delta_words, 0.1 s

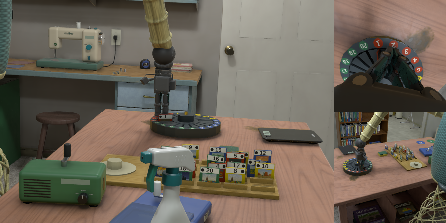R -3 445 2030, 0 100 0, 15 0 99, 2. Base. Camera 1271, 1 21 98, 100 -4 0

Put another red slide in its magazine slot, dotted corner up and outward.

R down 1 tipaway 0 close 2 B500500500
